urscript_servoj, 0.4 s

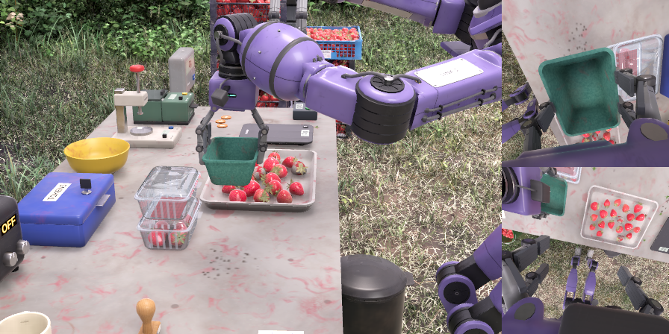R joints 132 38 -55 83 -80 115 -101, 558 76 391, 0 0 -100, 0 -100 0, 128. L joints 95 67 -43 89 82 -104 -49, 662 236 194, 5 0 -100, 100 -1 5, 99. Torso joints 340. Camera 486 1534 678, 10 -93 -36, -99 -10 -1
servoj([2.3059, 0.6570, -0.9559, 1.4410, -1.3934, 2.0119, -1.7660]) # right
rq_move(0) # right
servoj([1.6613, 1.1687, -0.7479, 1.5612, 1.4227, -1.8080, -0.8594]) # left
rq_move(59) # left
set_torso([0.340])

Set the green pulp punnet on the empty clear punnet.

servoj([2.3049, 0.6575, -0.9556, 1.4414, -1.3931, 2.0113, -1.7661]) # right
servoj([1.8609, 0.9933, -0.8695, 1.1246, 1.3447, -1.7767, -1.0775]) # left
rq_move(70) # left
